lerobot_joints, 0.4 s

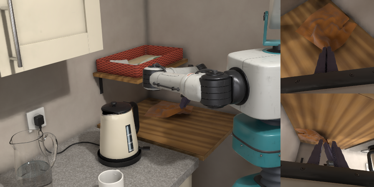R joints 23 20 -23 121 38 -78 -3, 517 -52 119, 57 54 -62, -69 72 0, 29. L joints 84 18 -96 87 -132 75 83, 626 58 80, 60 5 -80, 9 -100 0, 2. Torso joints 408. Base. Camera -736 741 672, 90 -30 -33, -33 -94 -4
{"right_j1.pos": 22.6, "right_j2.pos": 19.7, "right_j3.pos": -23.3, "right_j4.pos": 121.1, "right_j5.pos": 37.7, "right_j6.pos": -78.4, "right_j7.pos": -2.8, "right_grip.pos": 22, "left_j1.pos": 84.2, "left_j2.pos": 17.6, "left_j3.pos": -95.9, "left_j4.pos": 86.6, "left_j5.pos": -131.9, "left_j6.pos": 74.5, "left_j7.pos": 82.5, "left_grip.pos": 2, "t1.pos": 408.3, "forward.pos": 0.0, "left.pos": 0.0, "turn_left.pos": 0.0}

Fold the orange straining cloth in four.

{"right_j1.pos": 22.6, "right_j2.pos": 19.7, "right_j3.pos": -23.3, "right_j4.pos": 121.2, "right_j5.pos": 37.7, "right_j6.pos": -78.4, "right_j7.pos": -2.8, "right_grip.pos": 22, "left_j1.pos": 86.1, "left_j2.pos": 21.4, "left_j3.pos": -92.7, "left_j4.pos": 96.4, "left_j5.pos": -125.1, "left_j6.pos": 82.5, "left_j7.pos": 85.2, "left_grip.pos": 3, "t1.pos": 408.3, "forward.pos": 0.2, "left.pos": 0.1, "turn_left.pos": 0.0}
